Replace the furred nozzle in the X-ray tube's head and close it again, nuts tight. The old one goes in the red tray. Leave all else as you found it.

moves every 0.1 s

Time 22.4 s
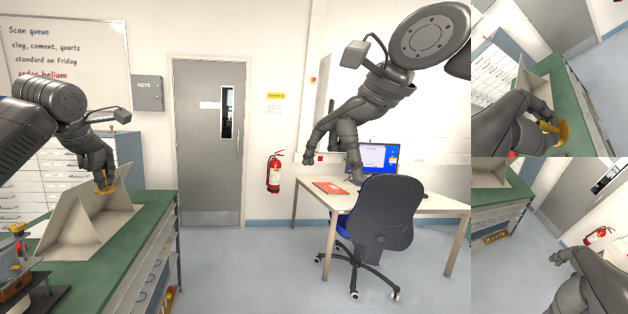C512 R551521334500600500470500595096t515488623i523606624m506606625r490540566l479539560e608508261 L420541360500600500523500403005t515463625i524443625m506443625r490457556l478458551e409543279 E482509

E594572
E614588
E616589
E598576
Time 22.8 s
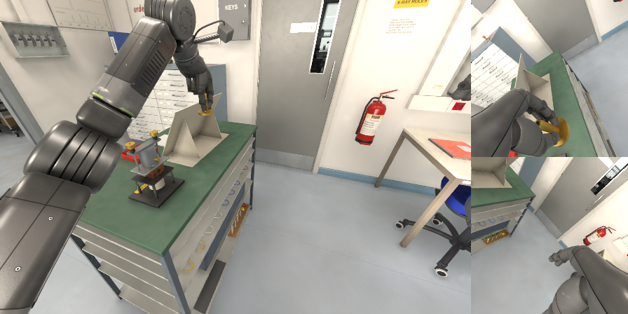C533 R592512301500600500514500599096t515488623i523606624m506606625r490540566l479539560e612500211 L487533383500600500478500402005t515463625i524443625m506443625r490457556l478458551e441535315 E508529

E566551
hold
hold
hold
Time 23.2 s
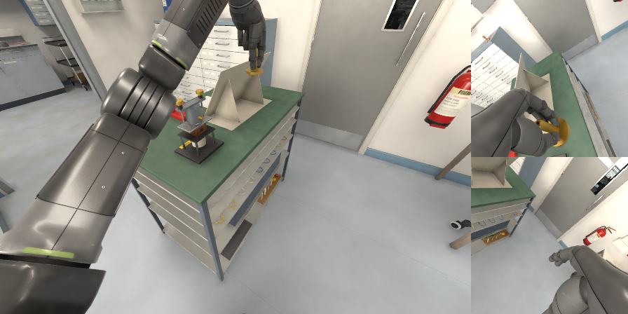C540 R604510286500600500531500595096t515488623i523606624m506606625r490540566l479539560e607497194 L513530384500600500462500407005t515463625i524443625m506443625r490457556l478458551e457532324 E517537

hold
hold
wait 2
B502498503
B507494511
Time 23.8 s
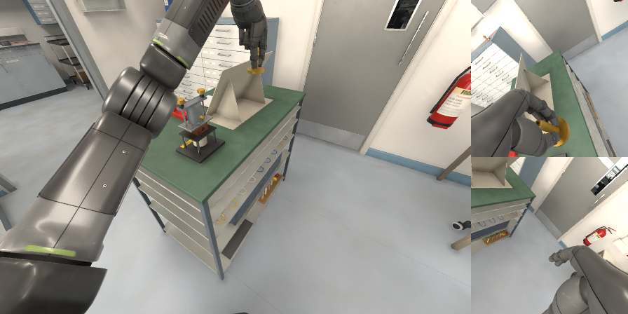C540 R604509286500600500531500595096t515488623i523606624m506606625r490540566l479539560e607497193 L513530384500600500462500407005t515463625i524443625m506443625r490457556l478458551e457532325 E518537

B513488520
B519482530
B524477538
B530473546
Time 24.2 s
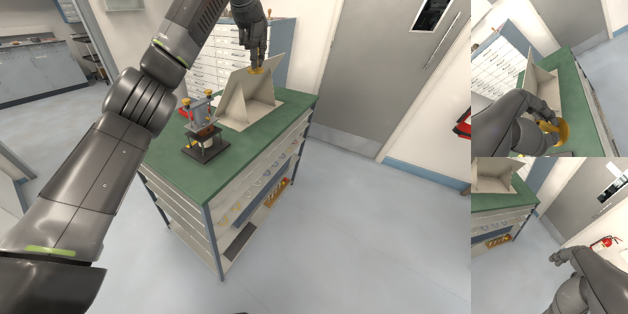C540 R604509286500600500531500595096t515488623i523606624m506606625r490540566l479539560e608497194 L513530384500600500462500407005t515463625i524443625m506443625r490457556l478458551e458532325 E518537

B535469554
B539465561
B543462567
B548459572
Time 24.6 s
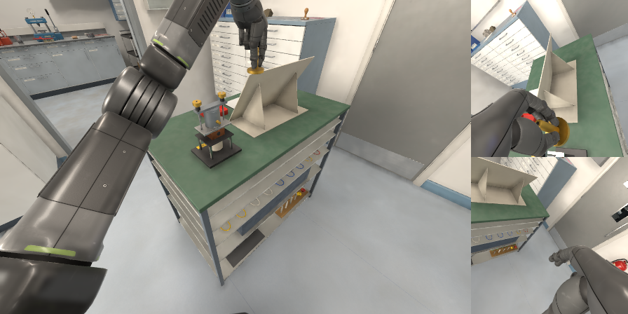C540 R604510286500600500531500595096t515488623i523606624m506606625r490540566l479539560e604497190 L513529384500600500462500407005t515463625i524443625m506443625r490457556l478458551e457532325 E518537

B551457576
B553455580
B554455582
B556454584
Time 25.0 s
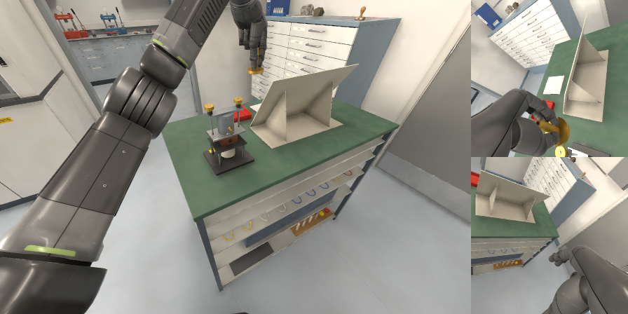C540 R604510286500600500531500595096t515488623i523606624m506606625r490540566l479539560e602497189 L513530384500600500462500407005t515463625i524443625m506443625r490457556l478458551e456532324 E518537

B555454584
B554454582
B553455580
B551457576
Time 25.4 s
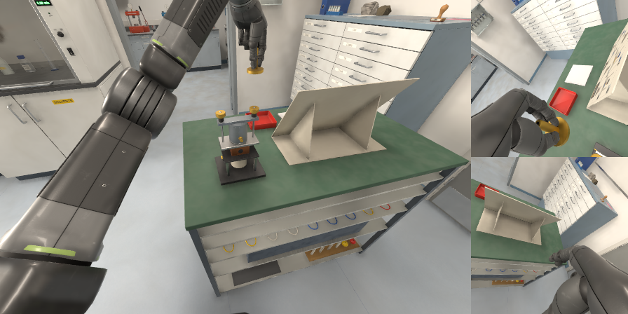C540 R603510286500600500531500595096t515488623i523606624m506606625r490540566l479539560e602497189 L513530384500600500462500407005t515463625i524443625m506443625r490457556l478458551e456532324 E518537

B549458574
B544461568
B541464564
B536468557
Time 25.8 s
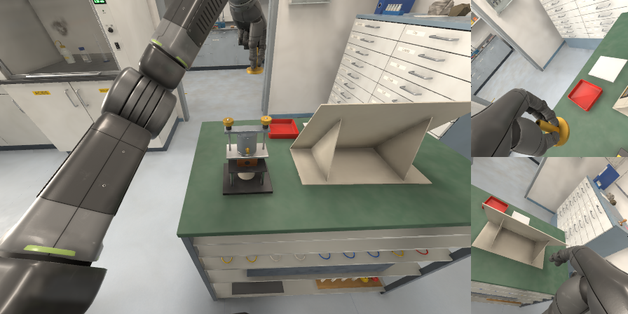C540 R603510286500600500531500595096t515488623i523606624m506606625r490540566l479539560e603497190 L513530384500600500462500407005t515463625i524443625m506443625r490457556l478458551e456532324 E518537

B531472549
B526476540
B521481531
B515487523
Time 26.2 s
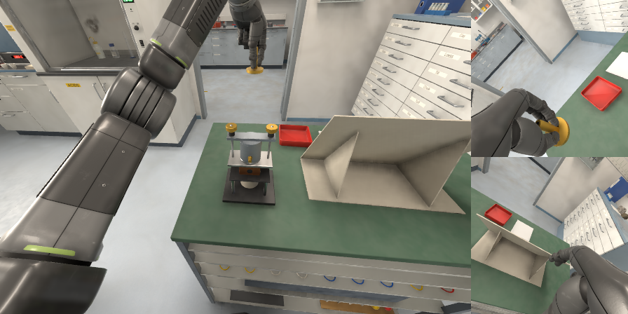C540 R603510285500600500531500595096t515488623i523606624m506606625r490540566l479539560e606497193 L513530383500600500462500407005t515463625i524443625m506443625r490457556l478458551e455532324 E518537

B509492515
hold
hold
hold
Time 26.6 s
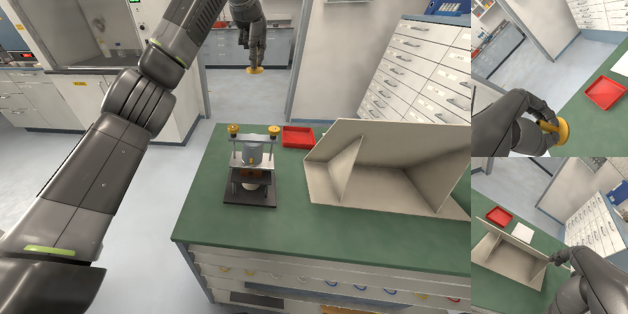C540 R603509285500600500531500595096t515488623i523606624m506606625r490540566l479539560e607497193 L513529383500600500462500407005t515463625i524443625m506443625r490457556l478458551e456532324 E518537

hold
hold
hold
hold
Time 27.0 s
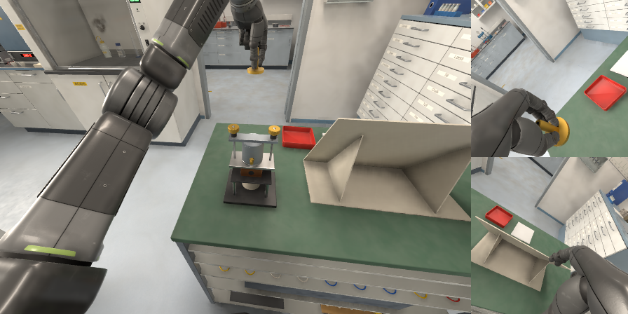C540 R604510286500600500531500595096t515488623i523606624m506606625r490540566l479539560e607497193 L513530384500600500462500407005t515463625i524443625m506443625r490457556l478458551e457532324 E518537

hold
hold
hold
hold
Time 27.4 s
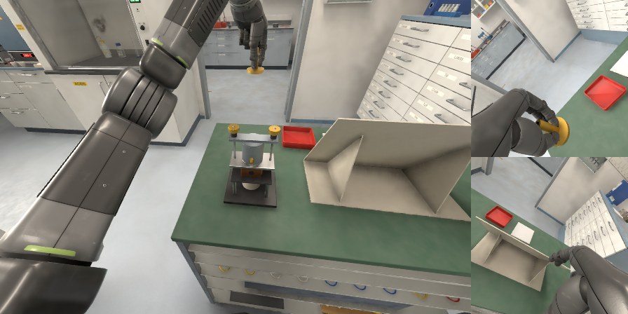C540 R604510286500600500531500595096t515488623i523606624m506606625r490540566l479539560e607497193 L513530384500600500462500407005t515463625i524443625m506443625r490457556l478458551e457532324 E518537

L498499499
L496503497
L493508494
L488517489
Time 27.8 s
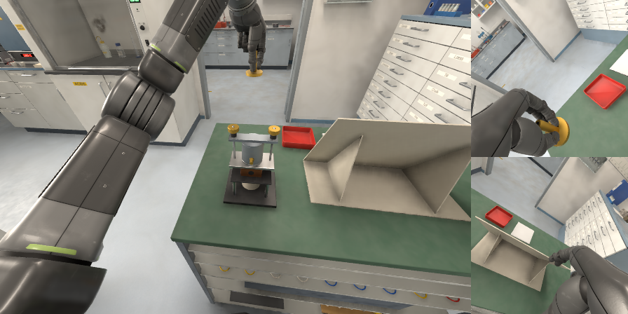C540 R604510286500600500531500595096t515488623i523606624m506606625r490540566l479539560e607497193 L512532383500600500462500407005t515463625i524443625m506443625r490457556l478458551e455534325 E518537

L484525484500501500500
L478533479500502500500
L475537476
L473539473499503500500e454534500
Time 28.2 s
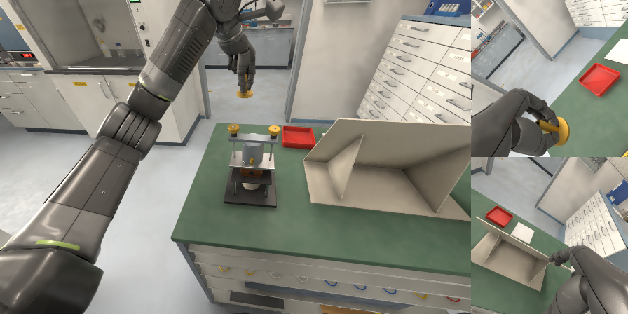C540 R604510286500600500531500595096t515488623i523606624m506606625r490540566l479539560e607497193 L504545375500600501460501408005t515463625i524443625m506443625r490457556l478458551e444548328 E518537

L473538473499503500500e448524495
L472539472499503500500e446520491
L473538472499503500500e452523488
L473539472499504500500t500489496m500504498
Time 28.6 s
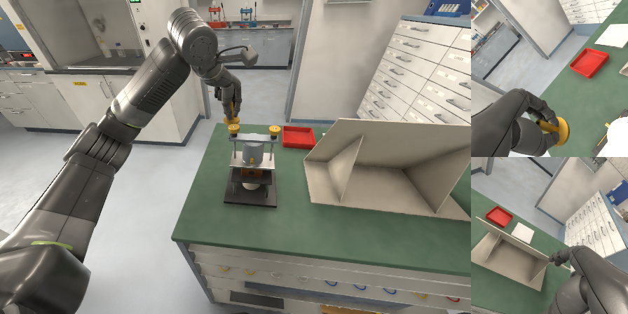C540 R604510286500600500531500595096t515488623i523606624m506606625r490540566l479539560e608497193 L494561365500600500457500410005t515463625i524443625m506443625r490457556l478458551e424558325 E518537

L473537472499504500500
L473538472499504500500
L473538472500503500500
L473537473500503500500
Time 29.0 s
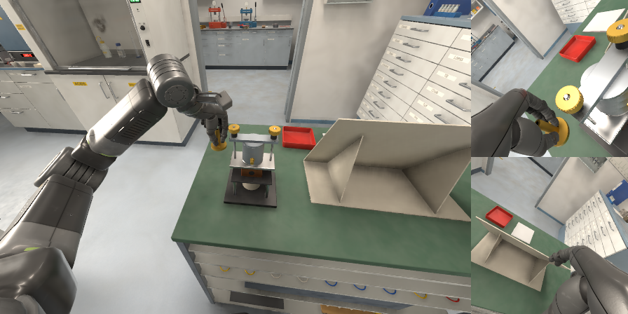C540 R604510286500600500531500595096t515488623i523606624m506606625r490540566l479539560e608497193 L484576354500600500452500412005t514463624i524443625m506443625r490457556l478458551e409568318 E518537

L473538473500503500500
L477541476499503500500
L481545480499503500500
L487547487
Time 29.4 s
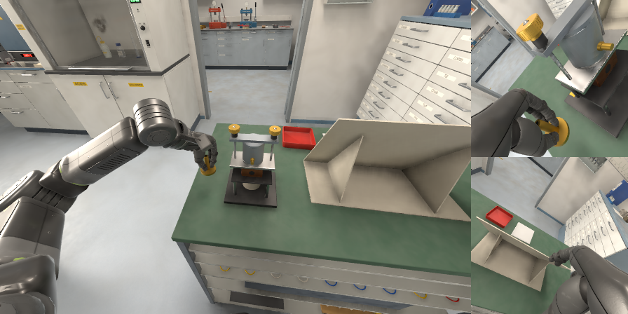C540 R604510286500600500531500595096t515488623i523606624m506606625r490540566l479539560e608497194 L475593346500600500449500414005t514463624i524443625m506443625r490457556l478458551e394574307 E518537

L492545493
L497538497500501500500
L499529499
L500518500
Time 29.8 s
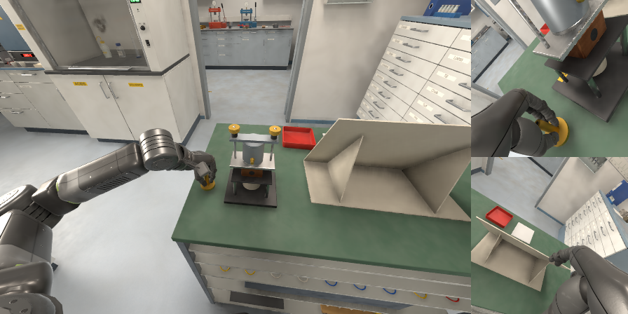C540 R604510286500600500531500595096t515488623i523606624m506606625r490540566l479539560e608497194 L474607345500600500448500415005t514463624i524443625m506443625r490457556l478458551e388578300 E518537

L500511500t502489496
hold
hold
hold
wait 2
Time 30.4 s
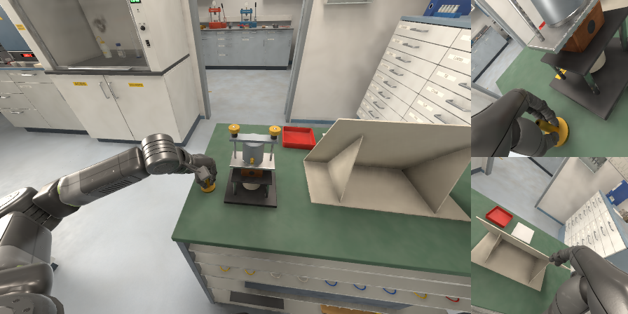C540 R604510286500600500531500595096t515488623i523606624m506606625r490540566l479539560e608497194 L474609345500600500448500415005t514463624i524443625m506443625r490457556l478458551e388579299 E518537

L501500501
hold
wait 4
R499501500500501502500
R497502500501501505500
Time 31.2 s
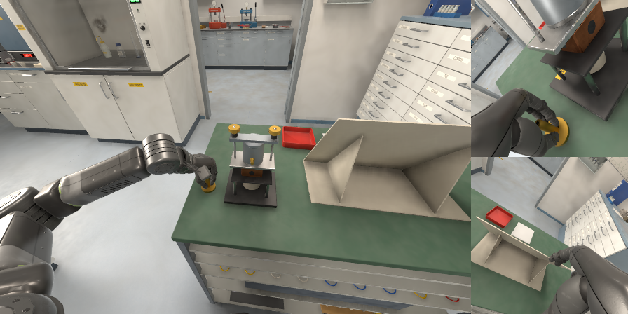C540 R604510286499600500531500595096t515488623i523606624m506606625r490540566l479539560e608497194 L474609345500600500448500415005t514463624i524443625m506443625r490457556l478458551e388579299 E518537

R495504499501502507500
R494505499501503510500e501503496
R493507499501504512500e500503494
R491507499501505515500e501504494
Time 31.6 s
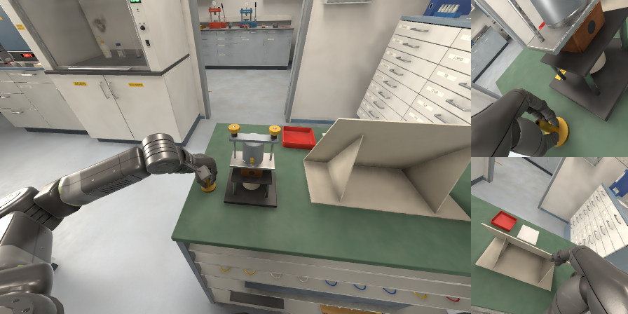C540 R601512285487599502535503594096t515488623i523606624m506606625r490540566l479539560e608498192 L474609345500600500448500415005t514463624i524443625m506443625r490457556l478458551e388579299 E518537

R489508499501507518500e503506493
R487508499500508521500e504507493
R485509498500508524500e505508492
R484507498500509527500e506510491
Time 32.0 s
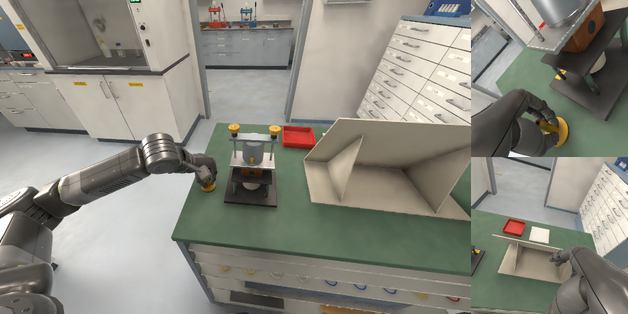C540 R596514285466594505541511591096t515488623i523606624m506606625r490540566l479539560e610501189 L474609345500600500448500415005t514463624i524443625m506443625r490457556l478458551e388579299 E518537

R483506498499510529500e506511491 Lt503489497i498508497
R483504499497512532500e506511491
R482503499496512535500e506512490
R482500499494513538500e507514490
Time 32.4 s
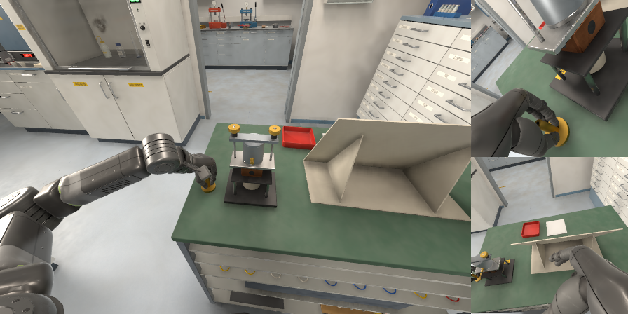C540 R587516285428569512545533583096t515488623i523606624m506606625r490540566l479539560e612505185 L474609345500600500448500415005t515463624i524443625m506443625r490457556l478458551e388579299 E518537

R483498499492514541500e508516490
R485495500490514543500e508517490
R487493501488514547500e508518490
R490491501485514549500e508520491
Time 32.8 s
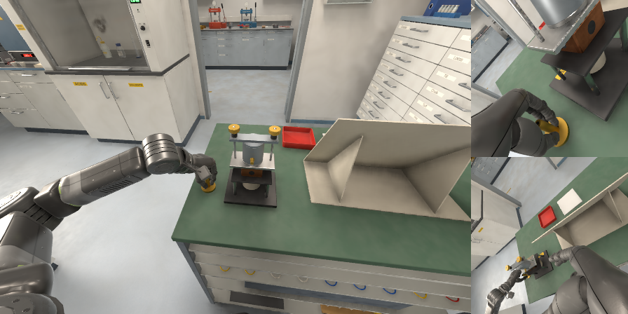C540 R580513285405521523531565569096t515488623i523606624m506606625r490540566l479539560e615512182 L474609345500600500448500415005t515463624i524443625m506443625r490457556l478458551e388579300 E518537

R494489503481513552500e509521492
R498489504478512554500e509522493
R503490506475510557500e509523494
R507492507472508559500e509524494
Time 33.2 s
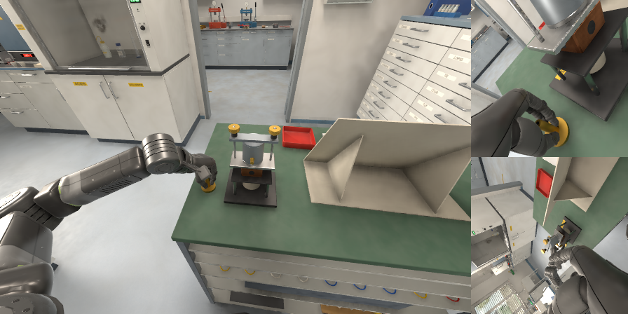C540 R579507287417462541483587546096t515488623i523606624m506606625r490540566l479539560e618520178 L474609345500600500448500415005t515463624i524443625m506443625r490457556l478458551e388579300 E518537

R512495509470506560500
R515497511469504561500
R518500513468502561500e508525497
R520501514469501562500e508526498
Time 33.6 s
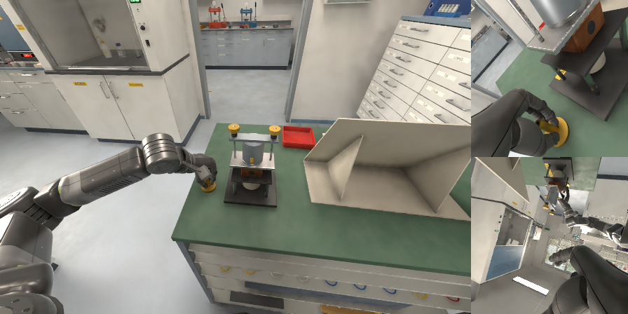C540 R585504291459435564427566520096t515488623i523606624m506606625r490540566l479539560e621529177 L474609345500600500448500415005t515463624i524443625m506443625r490457556l478458551e388579300 E518537

R522500514471502560500e506524497
R525497513474504556500e504521495
R526493509478507546500e501518493
R527488502483510536500e499516491
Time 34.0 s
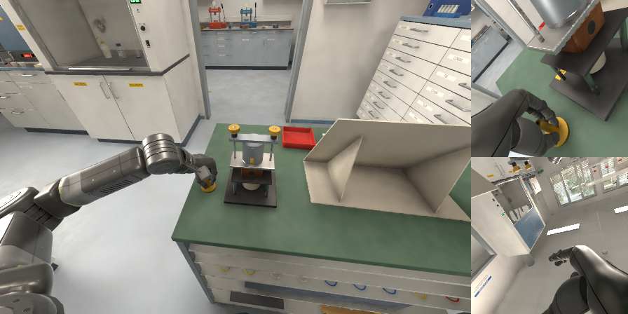C540 R598504298514455588401493512096t515488623i523606624m506606625r490540566l479539560e623538175 L474609345500600500448500415005t515463624i524443625m506443625r490457556l478458551e388579300 E518537

R526486496486513527500e497514489
R524485490488514522500
R521489485488513520500
R517493481487512518500e497517488
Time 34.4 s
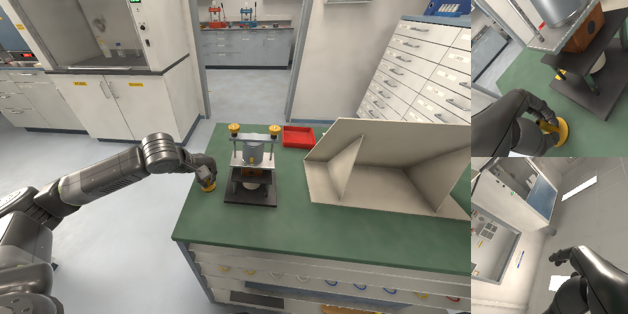C540 R609500294540480589412465532096t515488623i523606624m506606625r490540566l479539560e622543171 L474609345500600500448500415005t515463624i524443625m506443625r490457556l478458551e388579300 E518537

R512499479486509517500e497516491
R506504476485507517500e497516492
R500509474484505516500e497516493
R494514472483503515500e498518495
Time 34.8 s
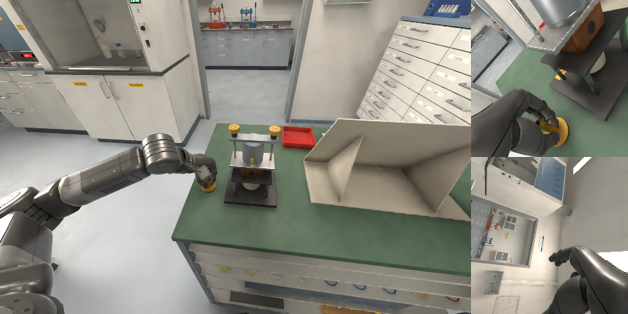C540 R612503285551508586425454548096t515488623i523606624m506606625r490540566l479539560e621549168 L474609345500600500448500415005t515463624i524443625m506443625r490457556l478458551e388579300 E518537

R489518470482500514500e499519498 Lt501488496
R483521469481498513500e501519501
R478522471480496511500e504515506
R474522477479496510500e512510519
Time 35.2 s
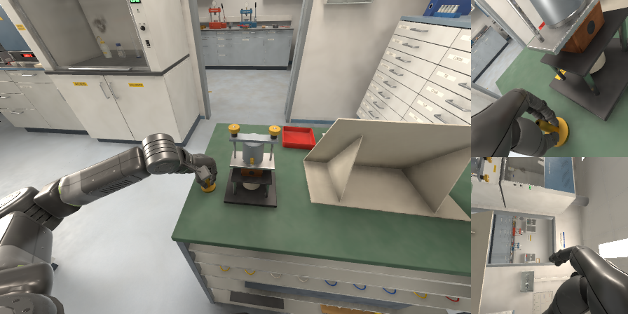C540 R606512273545536581432455558096t515488623i523606624m506606625r490540566l479539560e621556168 L474609345500600500448500415005t515463624i524443625m506443625r490457556l478458551e388579300 E518537

R473514492481497511500e520497536
R473504511484500512500e524483549
R473499527488502513500
R469500536489503516500
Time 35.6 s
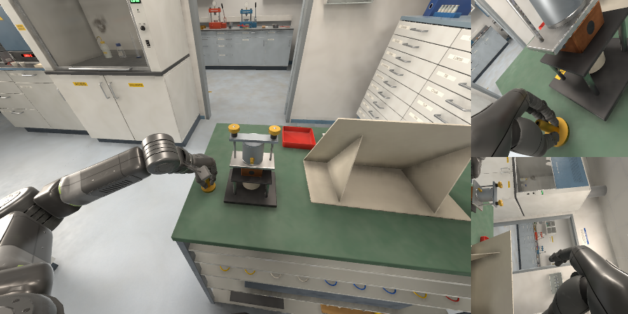C540 R596516272537557573437458565096t515488623i523606624m506606625r490540566l479539560e628552184 L474609345500600500448500415005t515463624i524443625m506443625r490457556l478458551e388579300 E518537

R464506538488504518500e511468557
R459513536486504520500
R457519530484506520500
R457524525483507519500e499474547
